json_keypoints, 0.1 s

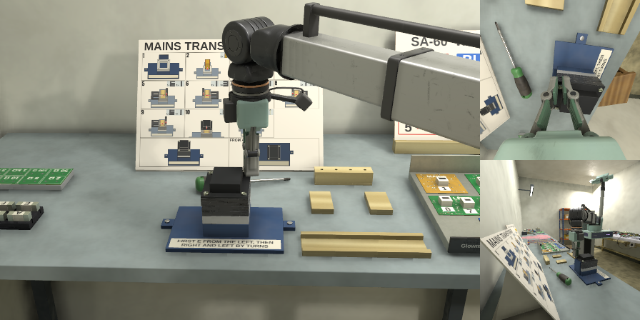R 601 -574 104, 0 0 -100, -16 99 0, 8. Base. Camera 566 285 505, 6 -91 -41, -100 -6 -2
{"arm": {"points": [601.3, -574.0, 223.6, 603.6, -587.6, 103.6, 599.1, -560.2, 103.6]}, "base": [0.0, 0.0, 0.000]}

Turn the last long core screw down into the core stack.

{"arm": {"points": [601.8, -575.4, 223.6, 608.9, -595.7, 103.6, 594.8, -554.7, 103.6]}}
